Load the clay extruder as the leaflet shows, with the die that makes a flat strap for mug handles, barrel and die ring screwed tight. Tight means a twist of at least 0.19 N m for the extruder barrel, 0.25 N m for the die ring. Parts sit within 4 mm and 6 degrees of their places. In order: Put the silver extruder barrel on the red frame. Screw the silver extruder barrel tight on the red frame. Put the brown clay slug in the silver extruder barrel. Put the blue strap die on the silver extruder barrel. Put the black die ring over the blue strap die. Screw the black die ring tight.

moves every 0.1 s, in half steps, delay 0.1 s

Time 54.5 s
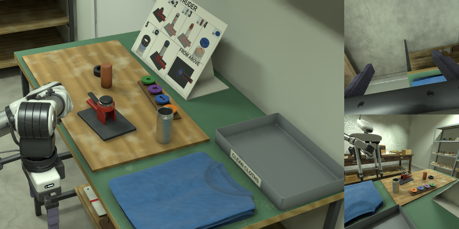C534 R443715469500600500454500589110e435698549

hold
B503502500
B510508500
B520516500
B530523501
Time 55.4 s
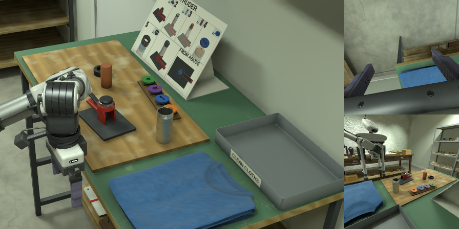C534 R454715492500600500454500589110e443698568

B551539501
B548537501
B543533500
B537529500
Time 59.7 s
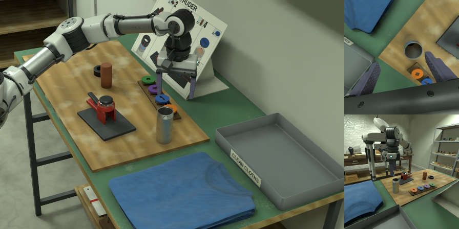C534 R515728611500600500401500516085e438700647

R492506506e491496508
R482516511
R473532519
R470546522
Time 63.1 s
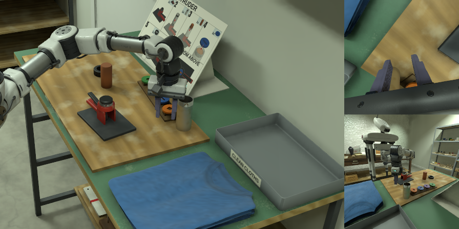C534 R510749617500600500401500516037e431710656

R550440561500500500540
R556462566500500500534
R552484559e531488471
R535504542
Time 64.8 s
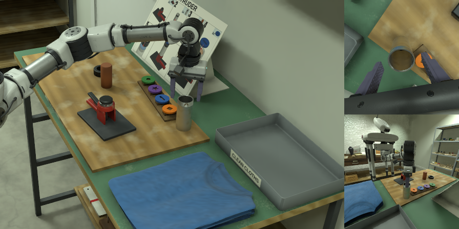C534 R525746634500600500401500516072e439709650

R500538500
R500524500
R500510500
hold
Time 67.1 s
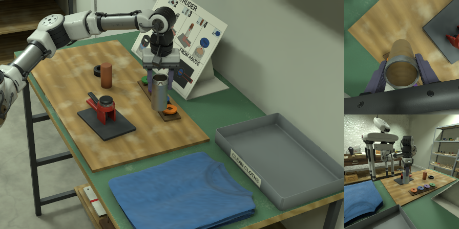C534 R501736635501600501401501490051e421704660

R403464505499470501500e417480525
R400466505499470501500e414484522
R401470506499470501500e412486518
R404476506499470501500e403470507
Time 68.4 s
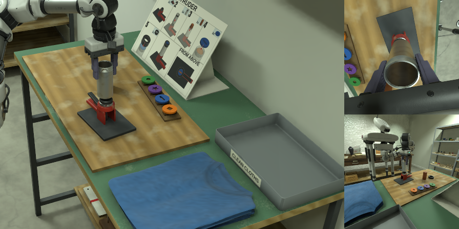C534 R461728637500600500416500446051e379694666

R503502500
R503508500
R503510500
R503510500
R501510499
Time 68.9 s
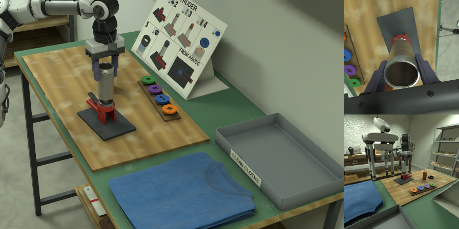C534 R461730637500600500416500446051e379695666

R501510499
R500510500
R500510500
R500510500
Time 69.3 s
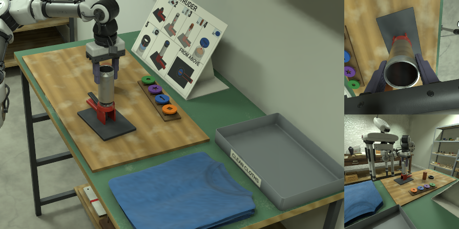C534 R461733636500600500416500446051e380696667

R500510500
R500510500
R500510500
hold
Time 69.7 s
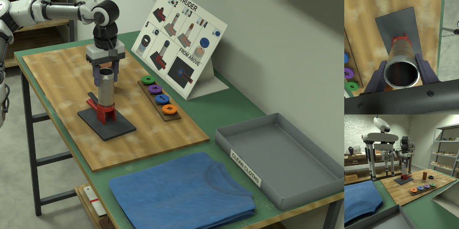C534 R461735636500600500416500446051e380697667

R500500500
hold
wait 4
R500500500500526500500
R499500499500554500500
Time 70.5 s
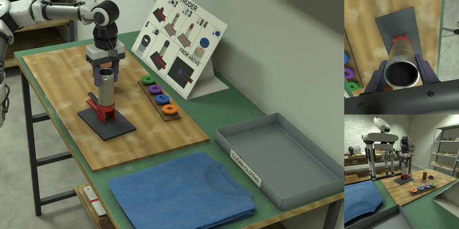C534 R461735636500600500415500448051e380697667

R499500499500580500500e502510504
R499500499500596500500e500506503
R499500499500604500500e497500500
R499500499500606500500e499504501
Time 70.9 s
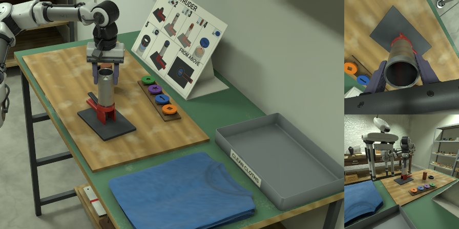C534 R461735636500600500400500507051e381700668

R499500499500606500500e497498500
R499500499500606500500e496494499
R499500499500604500500e497500500
R499500499500604500500e499504501
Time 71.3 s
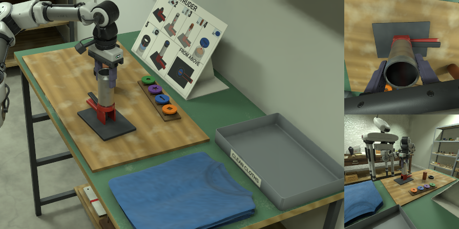C534 R461735636500600500435500576051e381700668

R499500499500606500500e501506501
R499500499500606500500e496496499
R499500499500606500500e501506501
R499500499500606500500e499502501
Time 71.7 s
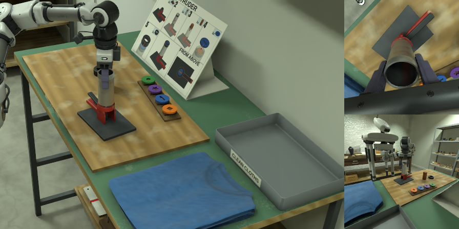C534 R461735636500600500507500600051e381700668

R499500499500606500500e500500500
R499500499500606500500e499496499
R500500500500606500500e497494497
R500500500500606500500e500500500
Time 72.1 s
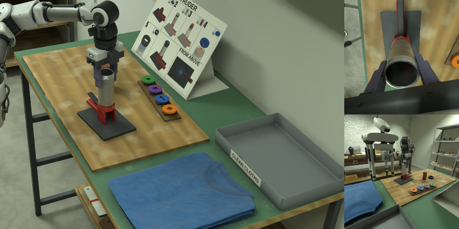C534 R461735636500600500576500565051e381701668

R500500500500606500500e500500500
R500500500500606500500e501504501
R500500500500604500500e499498499
R500500500500604500500e500500500
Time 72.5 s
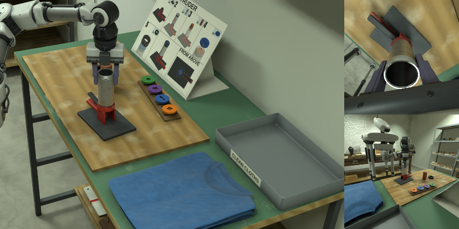C534 R461735636500600500600500492051e381701668

R500500500500606500500e499496499
R500500500500606500500e501504501
R500500500500606500500e501502501
R500500500500602500500e499496499
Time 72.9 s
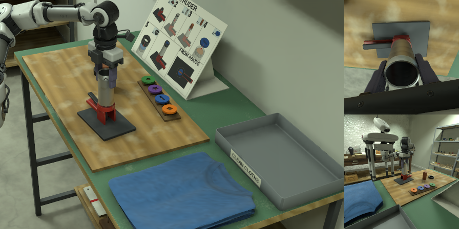C534 R461735636500600500565500424051e381701668

R500500500500588500500e497492497
R500500500500568500515
R500500500500540500510
hold
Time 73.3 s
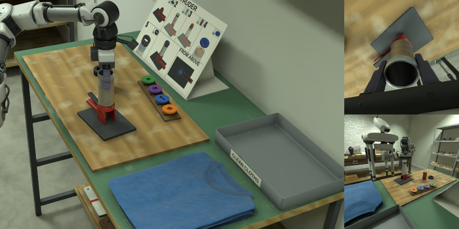C534 R461735636500600500512500401051e381701669

hold
hold
hold
hold
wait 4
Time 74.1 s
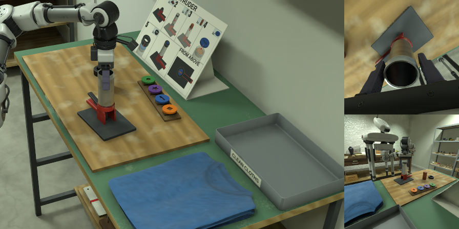C534 R461735636500600500510500400061e381702669

hold
R500500500500472500500e490480494
R500500500500442500500
R500500500500416500500e481460486
R500500500500398500500
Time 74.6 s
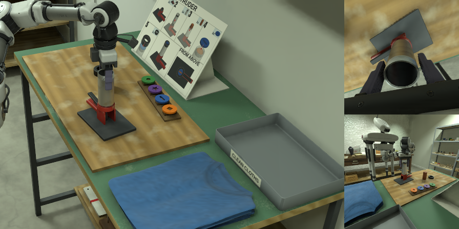C534 R461735636500600500537500407061e380699668

R499500501500390500500e488474489
R499500501500388500500e493486493
R501500501500388500500e496496499
R501500499500388500500e500500500
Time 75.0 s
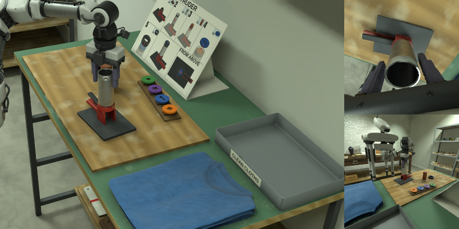C534 R461735637500600500593500464061e377693665

R501500499500388500500e497494497
R500500500500390500500e500500500
R500498500500390500500e502508504
R500500500500388500500e500500500
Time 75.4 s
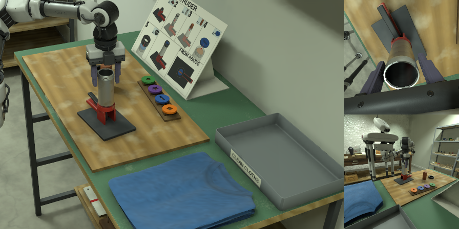C534 R461735637500600500590500544061e377692665

R500500500500388500500e499502501
R500500500500388500500e499496499
R500500500500388500500e500498500
R500500500500388500500e500500500
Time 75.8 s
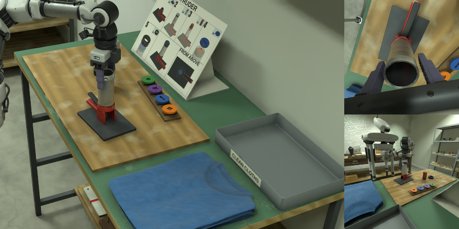C534 R461735637500600500528500596061e377692665

R500500500500390500500e500502500
R500500500499388501500e501504501
R500500500497388500500e500504503
R500500500499388499500e496496499
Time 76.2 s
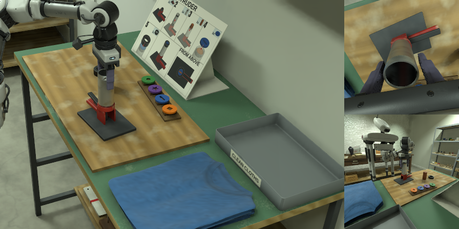C534 R461735637500600500447500585061e378692665

R500500500500388500500e500500500
R500500500500392500500e500496497
R500500500500408500500e501504501
R500500500500428500500
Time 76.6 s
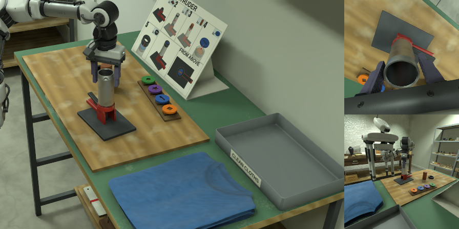C534 R461735637500600500402500521061e377692665

R500500500500460500500
R500500500500486500500
hold
R500500500500500500476
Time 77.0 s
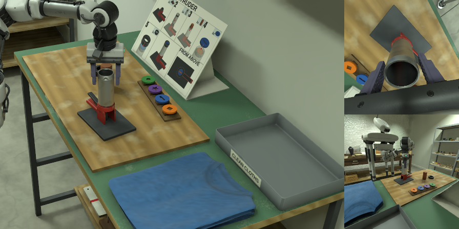C534 R461735637500600500400500496061e377691664

hold
hold
hold
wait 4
R500500500500528500500
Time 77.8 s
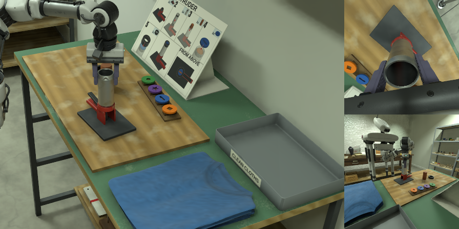C534 R461735637500600500400500496051e377691664

R500500500500560500500
R500500500500586500500
R500500500500602500500e518548519
R500500500500608500500e509522508
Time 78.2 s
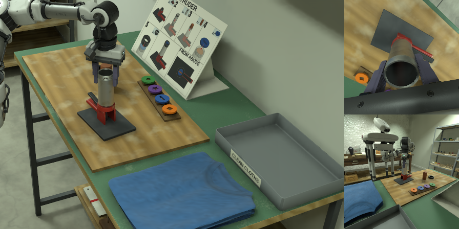C534 R461735637500600500406500534051e379697667

R500500500500610500500e506514505
R500500500500612500500e501504501
R500500500500612500500e501504501
R500500500500612500500e500500500
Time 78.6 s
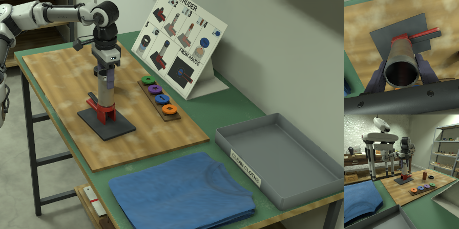C534 R461735637500600500460500592051e381701669

R499500501500612500500e499496499
R499500501500612500500e500500500
R499500501500612500500e499496499
R499500501500610500500e501498499
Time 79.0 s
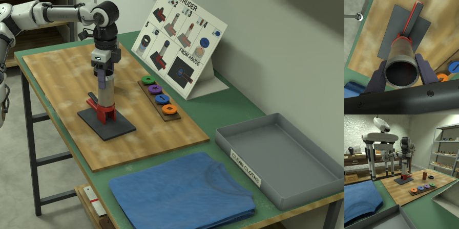C534 R461735636500600500541500591051e381701669

R499500501500610500500e499498499
R499500501501612499500e499498499
R499500501501612499500e500502500
R500500503501612499500e499496499
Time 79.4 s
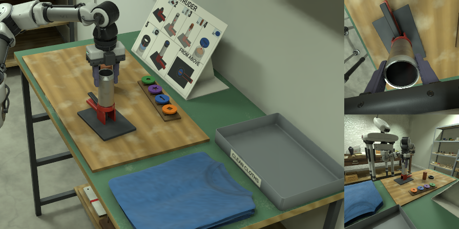C534 R461736636500600500595500531051e381701668

R500500503501612499500e499498499
R500500503501612499500e497500500
R500500503501612499500e496496499
R501500501501612499500e499502501
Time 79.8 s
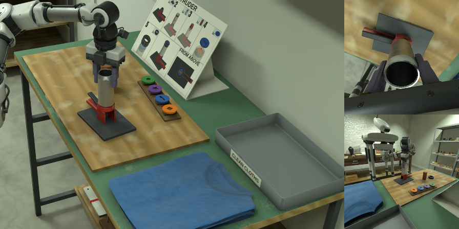C534 R461736636499600500587500451051e381701668

R501500501500608500500e500506503
R501500501499592499500e497502500
R501500501499572499514
R501500501499542499510
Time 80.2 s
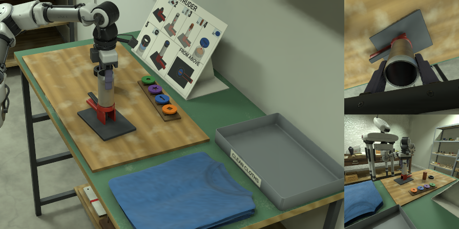C534 R461736636500600500528500404051e381701668

hold
hold
hold
hold
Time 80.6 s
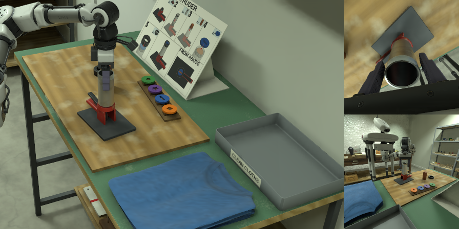C534 R461736637500600500509500400061e382703669

hold
hold
R500500500500472500500e491482495
R500500500500442500500
R500500500501416501500e481456486
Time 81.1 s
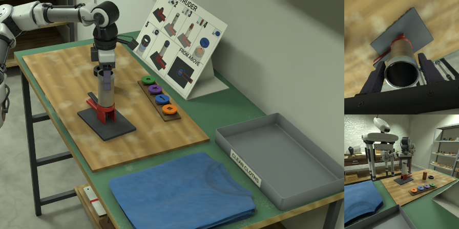C534 R461736637500600500524500403061e381702669

R500500500500398500500e479446479
R500498500500390500500e486464485
R497498500500388500500e491482492
R500500500500388500500e500500500
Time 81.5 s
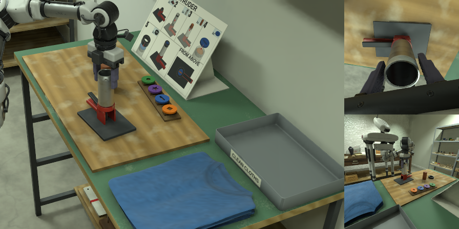C534 R461735636500600500584500445061e378693665

R500500500500388500500e499498499
R500500500500388500500e500500500
R500500500500388500500e502508504
R500500500500390500500e501502501
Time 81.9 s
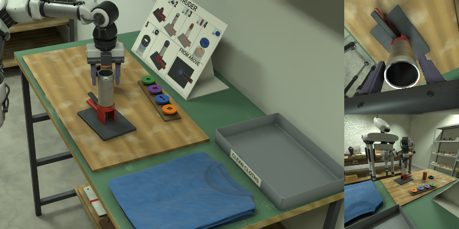C534 R461736637500600500597500525061e377692665

R500502500500390500500e500500500
R500500500500388500500e500500500
R500500500500388500500e497494497
R500500500500388500500e500498500
